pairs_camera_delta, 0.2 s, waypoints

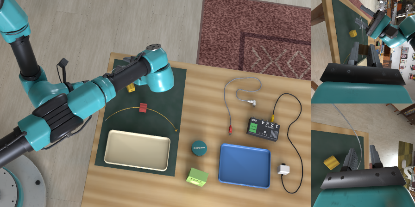R -97 -139 1495, -59 -28 75, 3 -94 -33, 35. L -197 -61 1395, 78 -24 58, 59 -4 -80, 24. Camera 2142, 6 -37 -93

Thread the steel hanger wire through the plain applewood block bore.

R: position x=-3 y=+3 z=+5 rotation rx=-3.2 ry=-2.2 rz=+3.9 grip=-4 | L: position x=+0 y=+0 z=+0 grip=-24
